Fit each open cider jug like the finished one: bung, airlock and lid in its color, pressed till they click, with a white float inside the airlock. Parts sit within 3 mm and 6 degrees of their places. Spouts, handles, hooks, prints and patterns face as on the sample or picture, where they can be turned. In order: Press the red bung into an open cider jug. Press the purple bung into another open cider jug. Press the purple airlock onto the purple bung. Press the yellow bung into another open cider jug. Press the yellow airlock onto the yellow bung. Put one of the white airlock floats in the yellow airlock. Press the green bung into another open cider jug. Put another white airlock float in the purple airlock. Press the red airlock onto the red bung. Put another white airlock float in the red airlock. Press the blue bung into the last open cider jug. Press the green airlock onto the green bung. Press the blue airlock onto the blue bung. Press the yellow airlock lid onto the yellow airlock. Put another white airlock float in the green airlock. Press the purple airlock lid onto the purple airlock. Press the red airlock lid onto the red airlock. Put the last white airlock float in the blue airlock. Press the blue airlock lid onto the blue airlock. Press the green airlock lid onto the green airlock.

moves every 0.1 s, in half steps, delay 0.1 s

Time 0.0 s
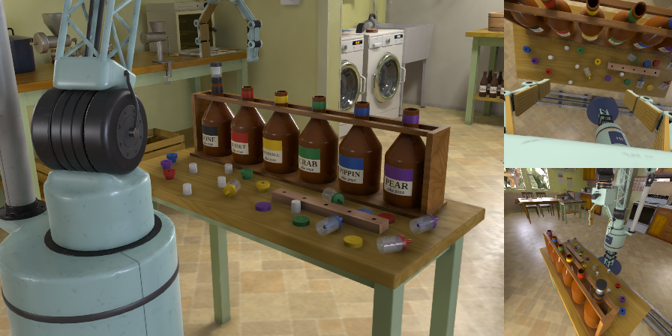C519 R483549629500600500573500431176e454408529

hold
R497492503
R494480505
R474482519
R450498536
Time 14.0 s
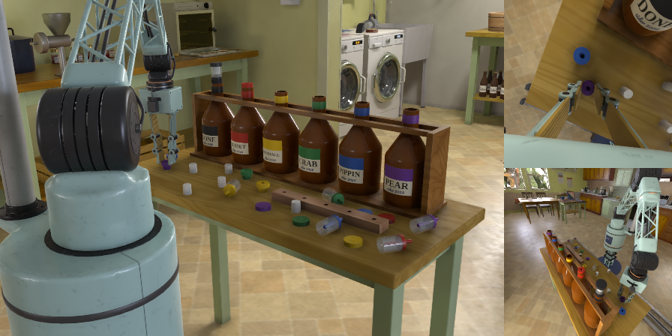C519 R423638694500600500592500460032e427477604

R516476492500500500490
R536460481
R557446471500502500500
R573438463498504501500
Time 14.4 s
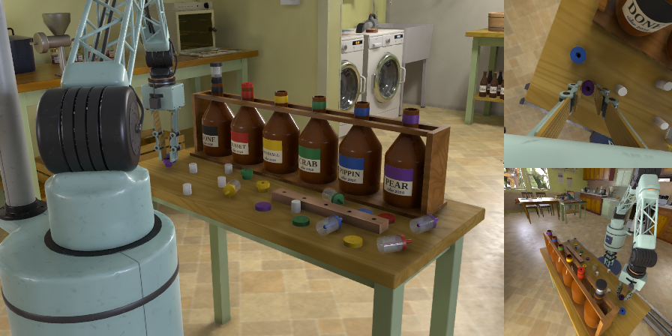C519 R426634692501600500592500460030e429472602

R584436457498504501500
R588440453497506500500
R588442453
R589444454496506498500
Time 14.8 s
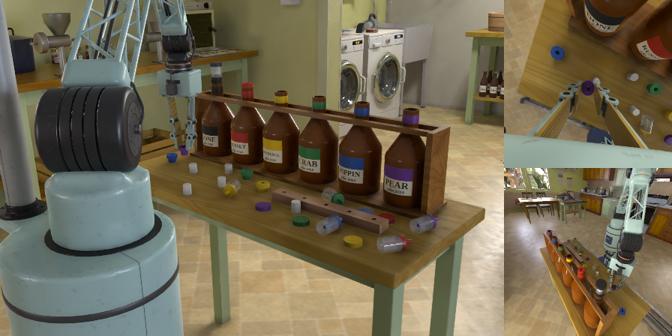C519 R443621683499600502590501457030e440459593

R591446453496506498500
R591448453496506498500
R593450452496504498500
R595450452496504498500
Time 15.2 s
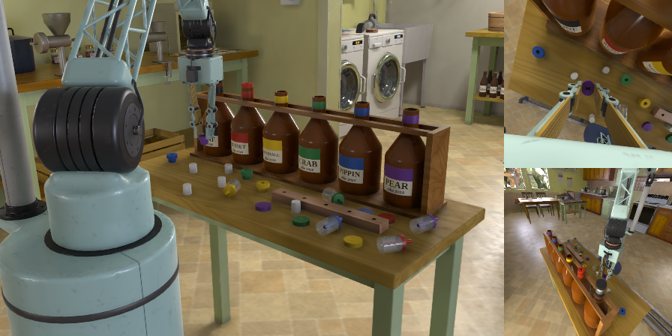C519 R459611675499600502589501454030e450448584

R594452451496506498500
R593454452497506497500
R594454451497506497500
R596456449499506498500
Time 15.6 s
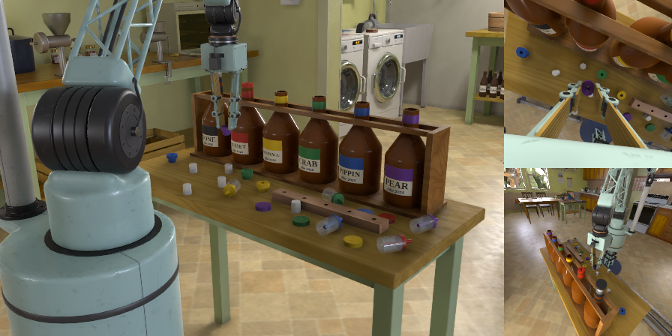C519 R480600664499600501587501450030e460440574

R597458451497506500500
R597458451496506498500
R597460451496506498500
R596462449497506497500
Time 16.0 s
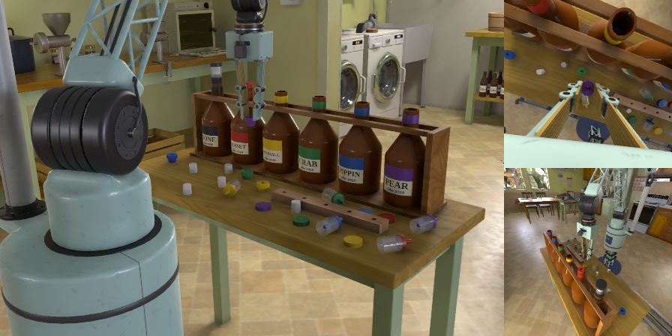C519 R500591653499600501585501447030e470434564

R597462451499506498500
R597462451499506498500
R597464451497506497500
R596466449497506497500
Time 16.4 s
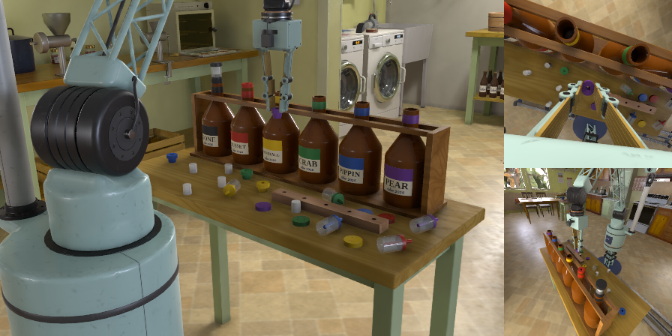C519 R520583643499600501582501443030e479430555

R598468450497506497500
R600468448499506498500
R598468450499506498500
R597470448499506498500
